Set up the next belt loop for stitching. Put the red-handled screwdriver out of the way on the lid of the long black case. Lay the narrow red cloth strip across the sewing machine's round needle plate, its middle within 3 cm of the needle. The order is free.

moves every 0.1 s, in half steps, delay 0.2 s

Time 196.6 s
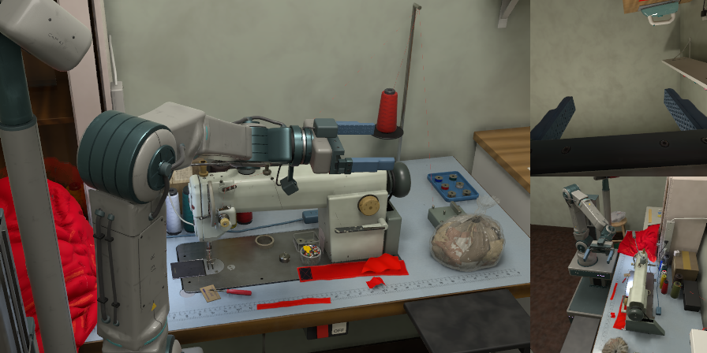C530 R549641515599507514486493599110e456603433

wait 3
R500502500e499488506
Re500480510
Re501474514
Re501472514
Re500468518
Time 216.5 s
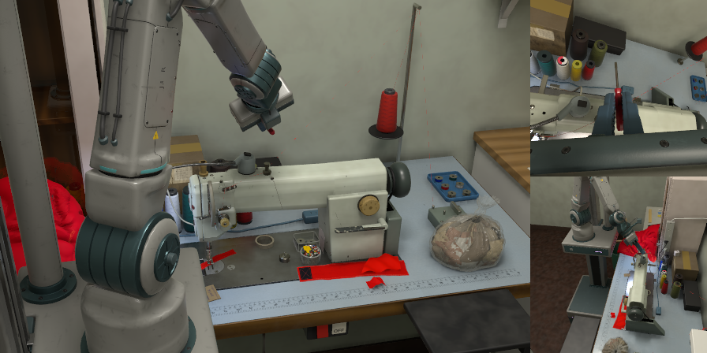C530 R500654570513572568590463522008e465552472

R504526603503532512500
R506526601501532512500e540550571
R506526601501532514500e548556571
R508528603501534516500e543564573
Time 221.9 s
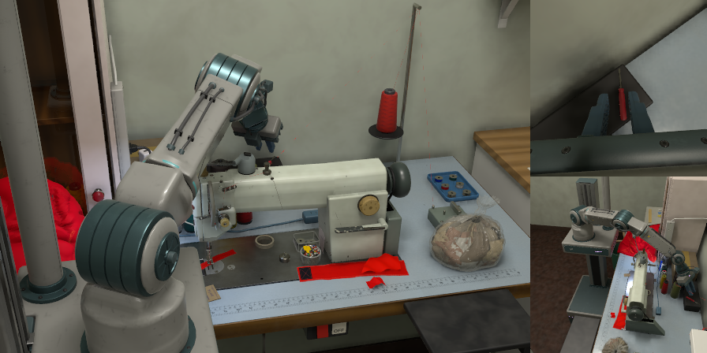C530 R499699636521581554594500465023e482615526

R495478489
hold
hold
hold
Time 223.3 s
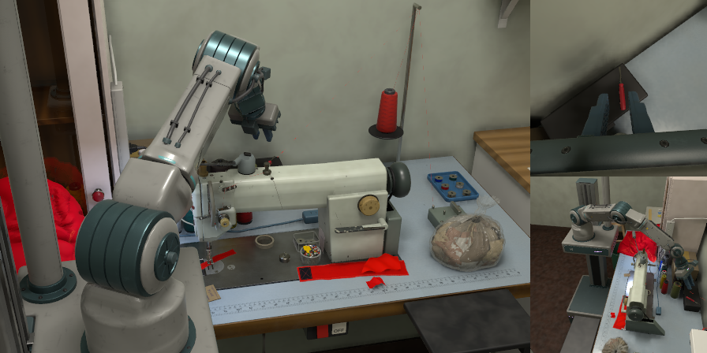C530 R498695634521582554593500465023e481608524

done
